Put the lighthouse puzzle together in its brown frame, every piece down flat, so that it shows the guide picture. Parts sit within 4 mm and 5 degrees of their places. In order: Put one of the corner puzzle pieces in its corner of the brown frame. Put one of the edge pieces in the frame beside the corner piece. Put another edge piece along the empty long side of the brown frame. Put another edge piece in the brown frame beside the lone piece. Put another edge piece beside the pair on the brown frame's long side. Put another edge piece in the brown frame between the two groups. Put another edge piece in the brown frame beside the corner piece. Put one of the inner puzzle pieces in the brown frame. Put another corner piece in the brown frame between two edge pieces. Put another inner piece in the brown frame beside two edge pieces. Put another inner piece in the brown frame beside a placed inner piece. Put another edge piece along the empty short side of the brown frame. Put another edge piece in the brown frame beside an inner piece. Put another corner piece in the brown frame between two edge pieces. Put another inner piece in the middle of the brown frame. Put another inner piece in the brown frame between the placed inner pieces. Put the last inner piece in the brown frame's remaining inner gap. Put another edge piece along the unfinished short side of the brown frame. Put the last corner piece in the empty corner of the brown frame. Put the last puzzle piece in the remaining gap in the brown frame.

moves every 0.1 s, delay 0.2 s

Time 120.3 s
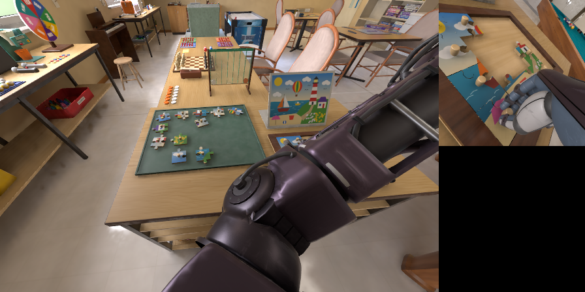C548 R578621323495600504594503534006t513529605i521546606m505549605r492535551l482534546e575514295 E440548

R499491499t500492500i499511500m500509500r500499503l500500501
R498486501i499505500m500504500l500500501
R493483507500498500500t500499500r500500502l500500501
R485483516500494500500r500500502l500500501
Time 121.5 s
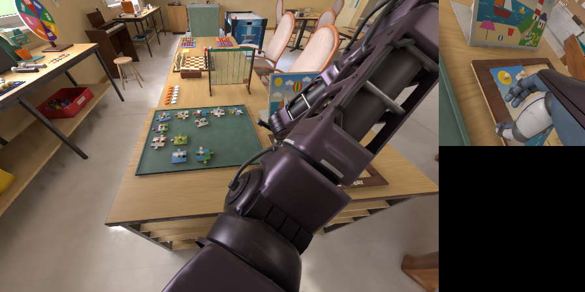C548 R556612351497600502576501565031t513517605i520561606m505561605r492534555l482534549e561509309 E440548

R458499553501480499500
R458499554501480499500e484519525
R458499554501480499500
R457499554501480500500
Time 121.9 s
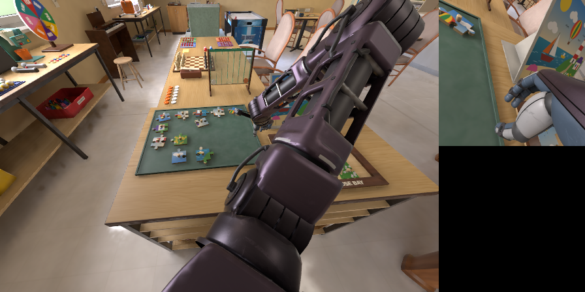C548 R539611373498600501555500584031t513517605i520561606m505561605r492534555l482534549e555515320 E440548

R457499554501480500500
R459499552501481499500
R464499546501483499500
R469499540501485499500e497558515
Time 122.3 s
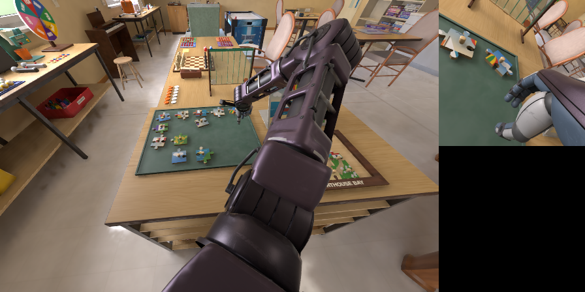C548 R521611395498600501529500596031t513517605i520561606m505561605r492534555l482534549e549526330 E440548

R474499537502486500500
R478500534501488500500e484596507
R480503532500490500500e461584507
R475504528500490499500e445550510
